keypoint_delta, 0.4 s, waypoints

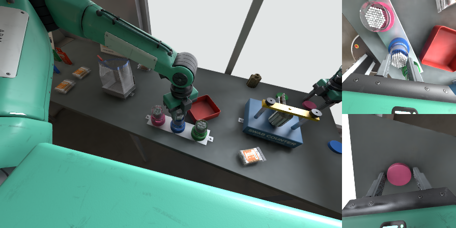R 708 524 432, 0 100 0, 0 0 -100, 66. L 31 434 306, -1 100 -1, 87 1 50, 38. Base. Camera 538, 0 81 58, 100 0 0

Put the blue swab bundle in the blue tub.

R499500500501499484500499516 L501500498513499512485499494 B500500500
